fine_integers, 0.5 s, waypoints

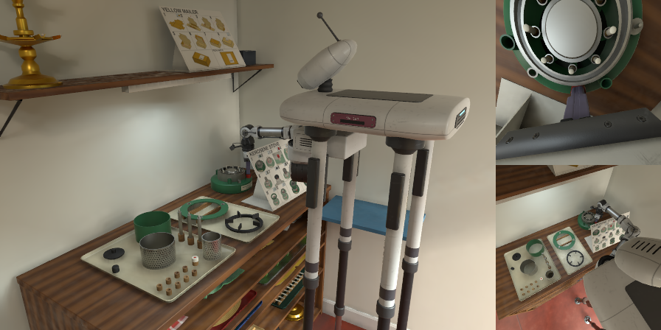R 737 -301 949, 1 0 -100, 63 -77 0, 0. Base. Camera -401 1225 1613, 57 -76 -31, -80 -59 -2
73730,-30089,94939,29578,10560,113,0,0,0,0

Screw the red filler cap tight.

73663,-29951,94524,30390,-7914,-87,0,-14,11,1
